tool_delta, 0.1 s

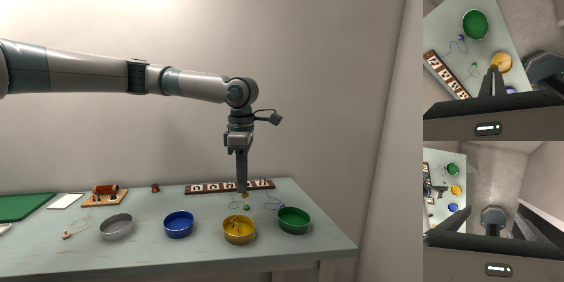R 91 -99 130, 0 100 0, 4 0 -100, 128. L 71 276 496, 0 100 0, -30 0 -95, 7. Camera 405, -2 27 96, 100 6 0

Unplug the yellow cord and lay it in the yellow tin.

R500500500500500500500 L491497527500500500498
